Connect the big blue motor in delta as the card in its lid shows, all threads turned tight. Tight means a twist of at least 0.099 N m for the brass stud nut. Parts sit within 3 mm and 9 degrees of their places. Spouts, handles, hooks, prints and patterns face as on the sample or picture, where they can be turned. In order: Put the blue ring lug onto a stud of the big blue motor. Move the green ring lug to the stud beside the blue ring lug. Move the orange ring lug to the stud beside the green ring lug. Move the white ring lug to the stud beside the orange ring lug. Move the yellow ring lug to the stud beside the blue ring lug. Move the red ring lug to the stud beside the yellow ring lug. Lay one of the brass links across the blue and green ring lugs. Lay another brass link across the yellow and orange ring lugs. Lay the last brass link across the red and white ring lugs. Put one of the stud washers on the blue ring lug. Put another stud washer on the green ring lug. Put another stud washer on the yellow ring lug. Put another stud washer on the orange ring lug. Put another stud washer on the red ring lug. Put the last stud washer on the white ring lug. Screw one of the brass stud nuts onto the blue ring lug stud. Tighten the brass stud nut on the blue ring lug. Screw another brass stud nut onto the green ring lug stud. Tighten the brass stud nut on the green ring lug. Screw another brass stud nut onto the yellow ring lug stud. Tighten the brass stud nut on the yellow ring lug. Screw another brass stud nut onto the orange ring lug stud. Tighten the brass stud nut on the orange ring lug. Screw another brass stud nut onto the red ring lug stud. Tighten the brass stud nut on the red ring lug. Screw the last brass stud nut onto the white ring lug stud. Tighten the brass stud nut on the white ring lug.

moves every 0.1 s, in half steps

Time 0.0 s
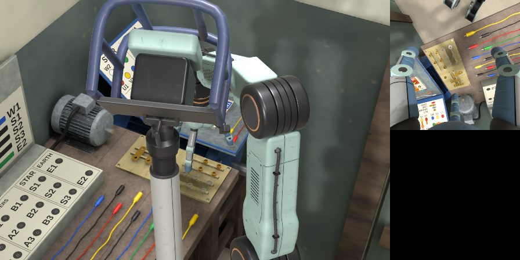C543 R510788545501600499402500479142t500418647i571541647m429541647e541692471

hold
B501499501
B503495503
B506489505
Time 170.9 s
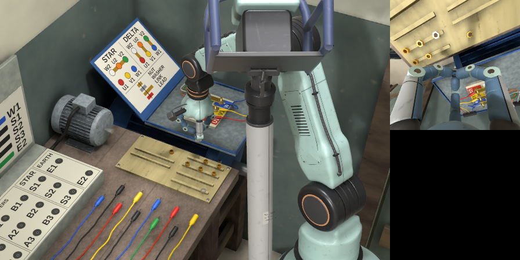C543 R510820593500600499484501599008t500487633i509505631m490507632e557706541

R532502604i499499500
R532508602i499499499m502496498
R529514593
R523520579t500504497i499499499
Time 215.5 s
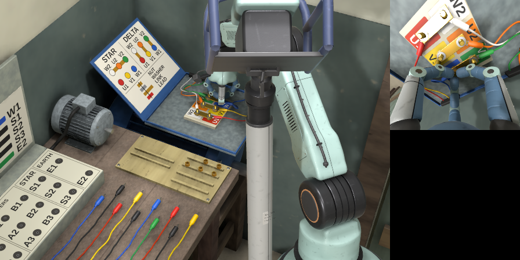C543 R529831643500600500514500599007t500489632i510506633m489505633e558731570

R503502503500602500500
R503502503499600501500
R503502503500602503500
R504502501501602501500
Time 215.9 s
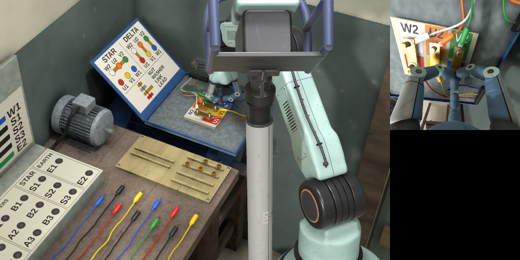C543 R529831643499600500579500561007t500489632i510506633m489505633e558731570

R503502500500600500500
R503502500500602500500i479487479m523490479
R503502500500602500500
R503502500499598501500
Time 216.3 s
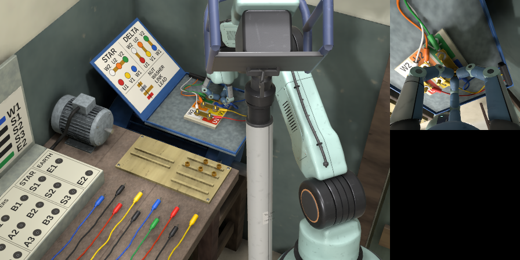C543 R530831644500600500599500489007t500489632i510506633m489506633e558731570

R503502500499584501500
R503502500500564500500
R503502500500536500500
hold
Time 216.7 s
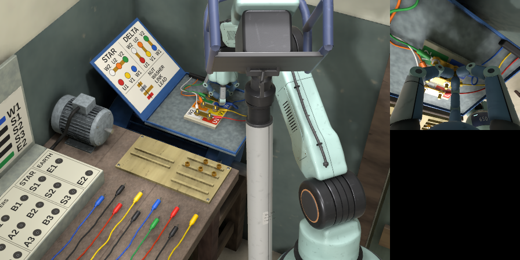C543 R529831643499600500587501451008t500489633i512505633m490507633e558731570

hold
Rt500513490i482490485m517490485
Rt500504497i493496496m506496496
Rt500499500i501500500m499500500
Rt500497500i503502500m497502500
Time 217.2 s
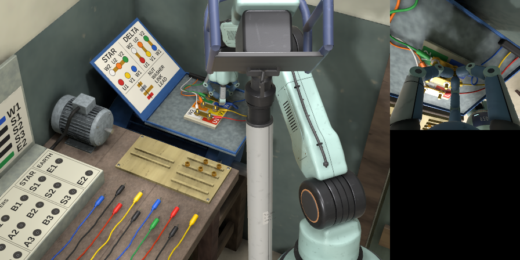C543 R530831643500600500587501451009t500488633i512504633m489506633e558731570

Rt500495500i505503500m495503500
Rt500493500i504504500
Rt500496500
Rt500497500
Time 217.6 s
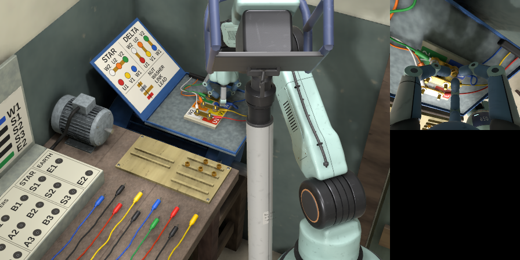C543 R530832644499600500587501451020t500482633i516508633m485509633e558731570

hold
R499500501499492499500
R500500500499482499500
R500500500500464500500
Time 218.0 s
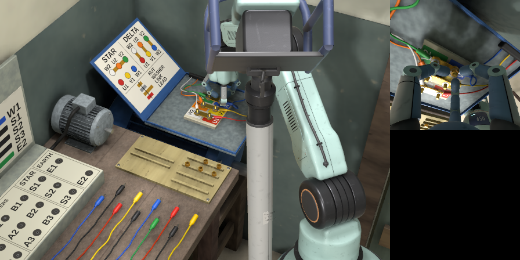C543 R530831644500600500590500457021t500481632i516509633m485509633e558731570

R500500500501446499500
R500500500501426499500t500501500
R500498500500408500500i499500499
R500498500500400500500
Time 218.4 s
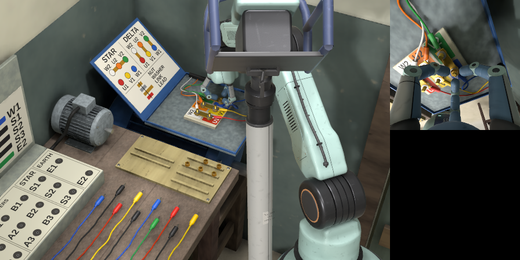C543 R530831644500600500599500510020t500482633i516509633m485509633e558731570

R500498500500400500500
R500498500500400500500
R500498500501402499500
R500498500501400499500
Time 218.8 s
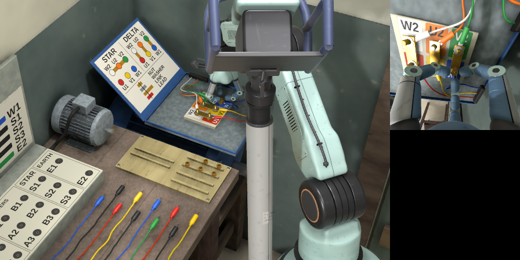C543 R530831644500600500565500576020t500482632i515509632m485509633e558731570

R500498500500398500500
R500498500500398500500
R500498500500402500500
R500498500501402499500
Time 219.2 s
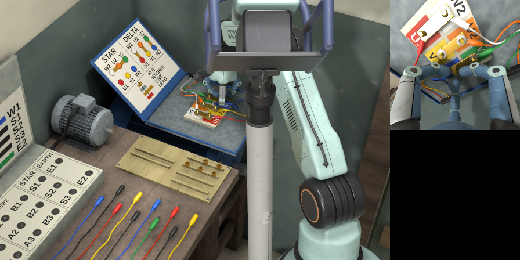C543 R530830643500600500494500600020t500482632i515509632m485509633e558730570

R500498500501402499500
R500498500500416500500
R500498500500438500500
R500500500500466500500
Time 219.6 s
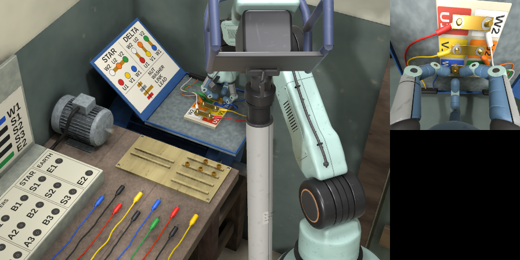C543 R530830644500600500437500577020t500482632i515509632m485509633e558730570

R499500501500488500500
hold
R500500500
R500498497
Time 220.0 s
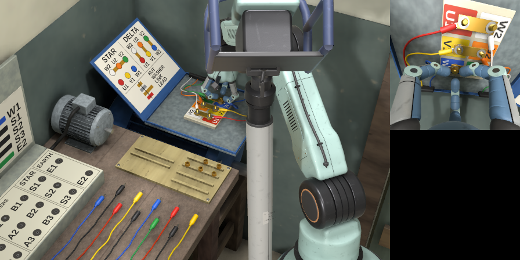C543 R530830644500600500433500574020t500482632i515509632m485509633e558730570

R500488497500494500500
R499478493500488500500
R491470477500482500500
R484464456499478499500
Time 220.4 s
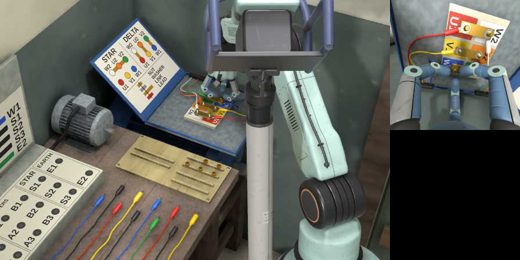C543 R529826641499600500427499568020t500482632i515509632m485509633e558727567

R475466434500478497500
R470472420500478500500
R468480413500478500500
R467484408500476500500
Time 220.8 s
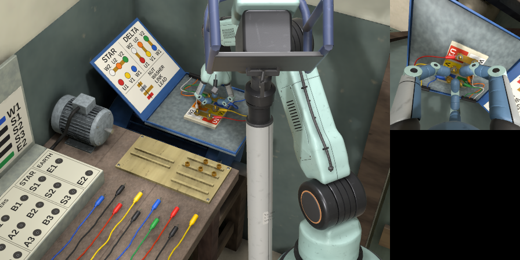C543 R523819625500600501416500554020t500482632i515509632m485509633e558716556

R465490407497476500500
R465494407497478500500
R465496407500478500500
R465500407500476500500
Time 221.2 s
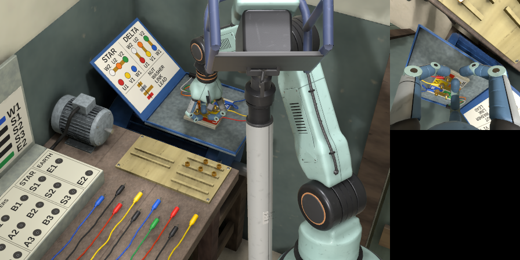C543 R515818604500600501408500538020t500482632i515509632m485509633e558708544

R467504408497476500500
R467508408497478500500
R468512413497478500500
R470516420499478501500
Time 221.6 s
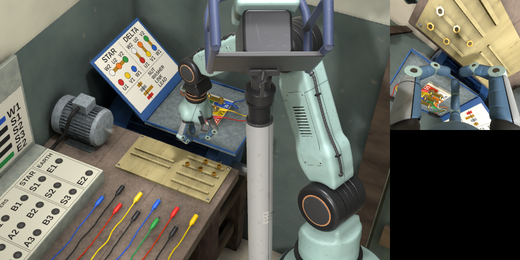C543 R507819584500600500402500521020t500482632i515509632m485509633e558704537

R477520438500478500500
R483522455500476500500
R488522475499476501500
R497522489497478500500
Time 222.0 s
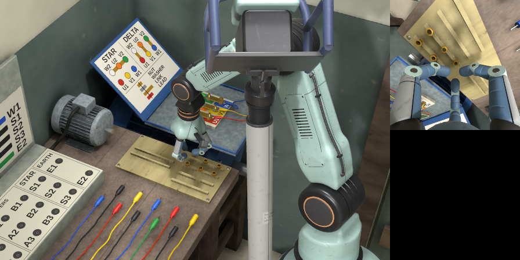C543 R503824573500600501400500504020t500482632i515509632m485509633e556703534

R500518497500482500500
R500510500500486500500
R500504500500492500500
hold
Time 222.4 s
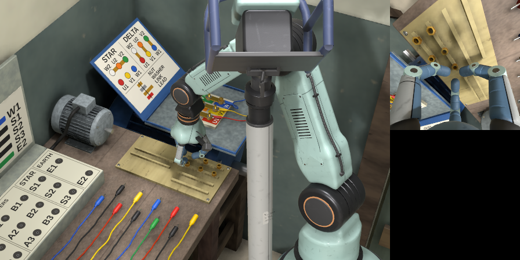C543 R503827573500600500400500493020t500482632i515509632m485509633e555704535

hold
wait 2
R499512501500498500500
R499522501
R499524501
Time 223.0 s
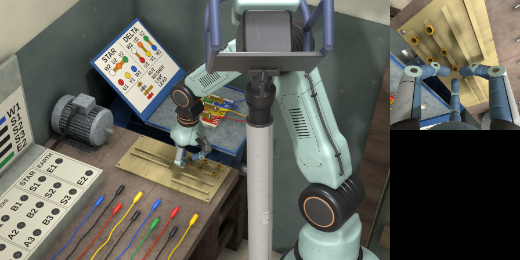C543 R503829573500600500400500492020t500482632i515509632m485509633e553705536

R500520500
R500516500
R500512500
hold
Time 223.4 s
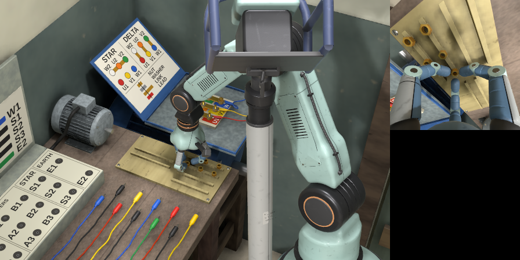C543 R503833573500600500400500492020t500482632i515509632m485509633e552707538

hold
hold
Rt500505500i496498500m505497499
hold
Rt500505500i496498500m504497500
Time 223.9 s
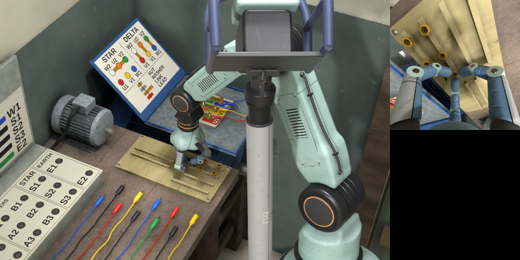C543 R503833573500600500400500492013t500486633i513507632m488508633e552707538

Rt500504500i496498500m504497500
Rt500504500i496498500m504497500
Rt500500499i499499499m501499499
Rt500502498i497498497m503498497
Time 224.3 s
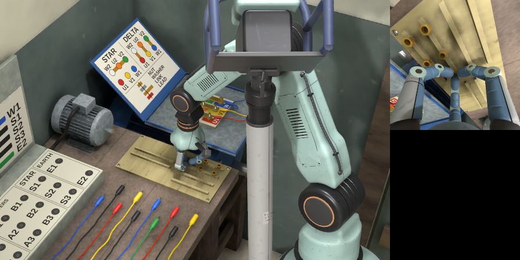C543 R503833573500600500400500492008t500488633i511507633m490506634e552707538

Rt500503497i496497496m505497496
Rm504498497
Ri495497497
Rm505497496
Rt500504498i494497496m506496496
hold
R500498500
R500490500
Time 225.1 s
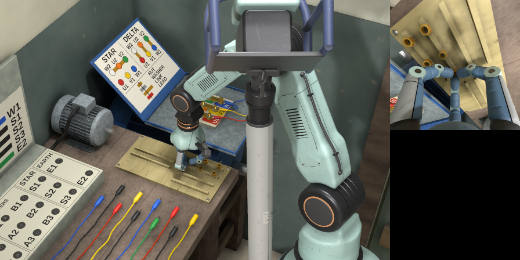C543 R503833573500600500400500492008t500488632i511506632m490506632e552707538

R501482501500496500500
R501476504500488500500
R503470517500480500500
R507464535500474500500
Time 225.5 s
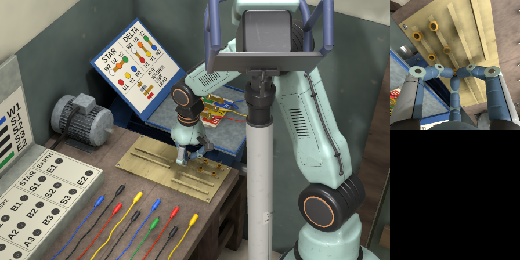C543 R503827575500600500401500483008t500488632i511506632m490506632e554705536

R513466558500470500500
R518470579500468500500
R521476590501468499500
R521482596501470499500
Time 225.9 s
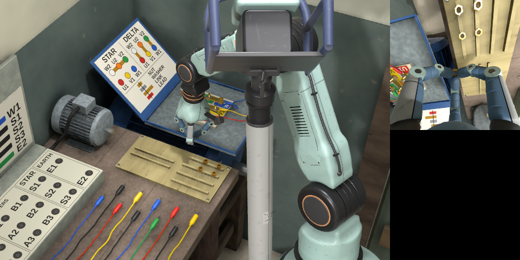C543 R507821591500600500408500460008t500488632i511506632m490506632e556706540

R521488596501470499500
R522492597501468499500
R522496597500468500500
R522498600501468501500
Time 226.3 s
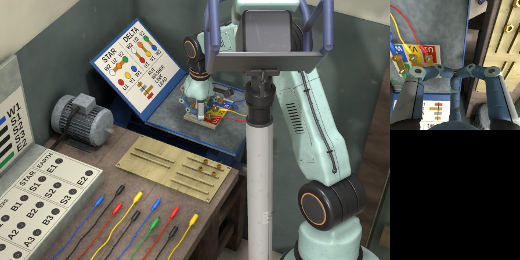C543 R512818612500600499420499440008t500488632i511506632m490506632e555713550

R522502600503470500500
R521506596501470499500
R521510593501468499500
R521514590503468500500
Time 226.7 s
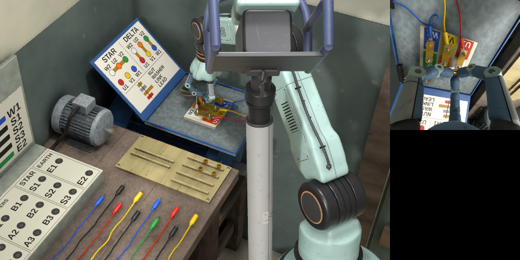C543 R517820634500600499437499423008t500488632i511506632m490506632e554724563

R518518576503470500500
R513522558503470500500
R507524538503470500500
R503522520500470500500
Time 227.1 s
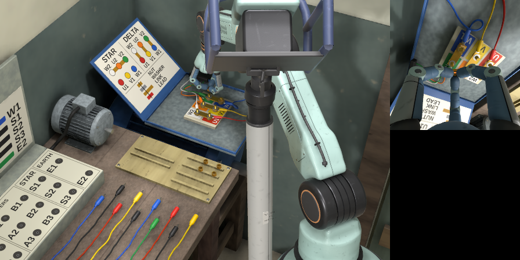C543 R520824647500600500457500410008t500488632i511506632m490506632e554735571

R501520507500472500500
R500514503503476500500
R500508500503486500500
R499502499500494500500
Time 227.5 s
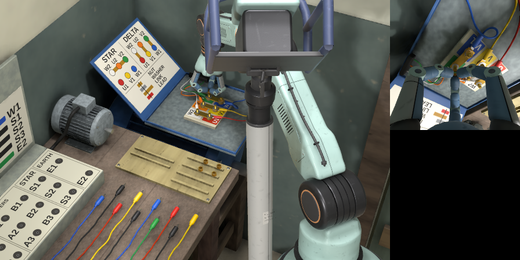C543 R520827648500600500473500404008t500488632i511506632m490506632e553737573

Rt500505497i494496496m507496495
hold
hold
hold
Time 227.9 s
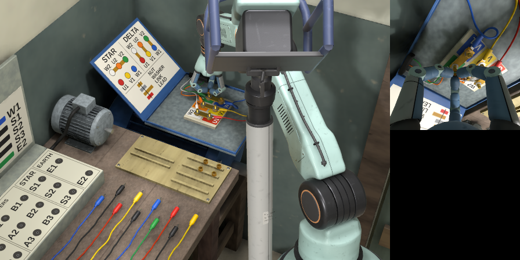C543 R520827648500600500474500404007t500488632i511506632m490506632e553737573

R501504501
R504508501
R504510501
R501508501
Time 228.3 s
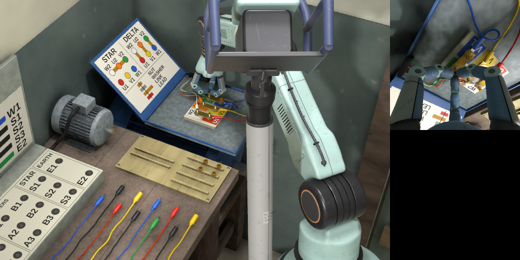C543 R521829648500600500473500404008t500488632i511506632m490506632e554737573

R500508500
R500508500
R500508500
hold
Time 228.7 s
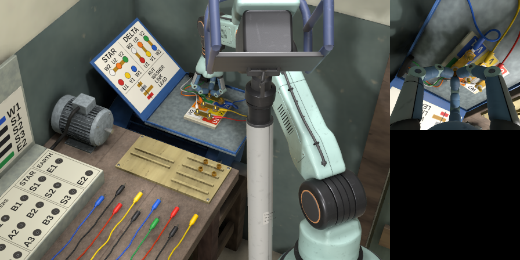C543 R521829648500600500473500404008t500488632i511506632m491505632e554737573

hold
R499502499
R499498499t500505496m506497496
R497496500
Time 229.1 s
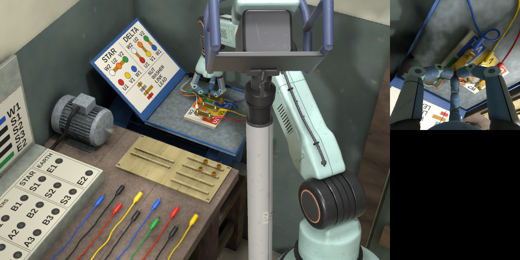C543 R521829648500600500473500404008t500488632i511506632m490505632e553737573

R497496500
R497502500
R499506499
R500508500
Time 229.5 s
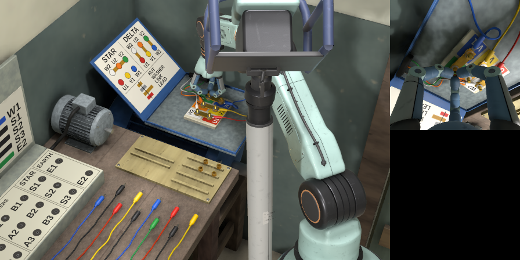C543 R520829648500600500473500404008t500488632i511506632m490505632e553738573

R500506500
hold
hold
R500500500
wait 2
R501504501
